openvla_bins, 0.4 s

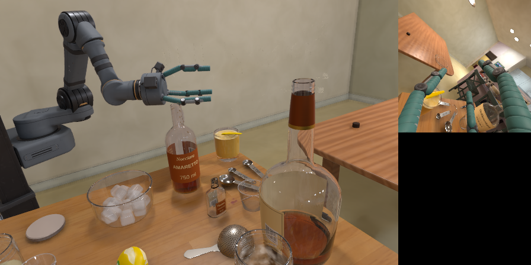R 27 -141 830, 99 -3 -10, -7 -93 -35, 93. Base. Camera 1364, -10 -92 -38

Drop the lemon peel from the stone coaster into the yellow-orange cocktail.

127 120 132 128 128 128 255 128 128 128
